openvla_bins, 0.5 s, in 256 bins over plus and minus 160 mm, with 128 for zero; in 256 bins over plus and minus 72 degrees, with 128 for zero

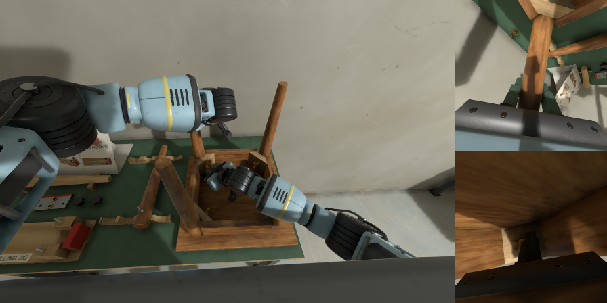R -84 85 669, -61 -3 79, -67 55 -49, 0. L -128 -98 577, -55 8 83, -67 56 -49, 37. Base. Camera 615, 0 -66 -75

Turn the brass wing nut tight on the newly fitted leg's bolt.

137 114 111 128 128 128 0 128 128 128 128 128 128 63 128 128 128
